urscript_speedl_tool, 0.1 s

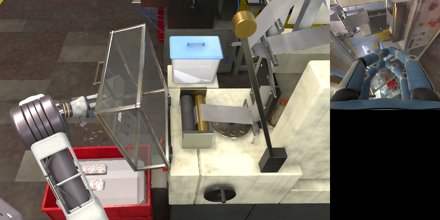R -233 876 759, 86 27 44, -31 95 3, 0, tips 18 2 142, 18 14 149, -18 6 147, -18 -6 147. Camera 2160, 0 77 64, 100 -1 0

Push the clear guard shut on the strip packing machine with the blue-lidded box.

speedl(in_tool([0.045, -0.175, 0.131, -0.18, 0.09, 0.10]), a=5)
rq_move(255)
set_thumb([0.001, -0.038, 0.026])
set_index([0.000, 0.070, 0.039])
set_middle([0.000, 0.071, 0.040])
set_ring([0.000, -0.060, 0.040])
